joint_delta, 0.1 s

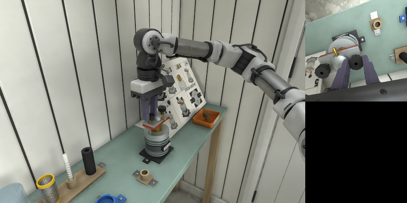R joints 39 106 -73 108 -69 101 -115, 662 134 173, 1 0 -100, -14 99 0, 26. Torso joints 525. Camera 276 469 445, 68 -61 -41, -67 -74 -2

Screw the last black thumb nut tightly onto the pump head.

R511539471500527461759490 T502
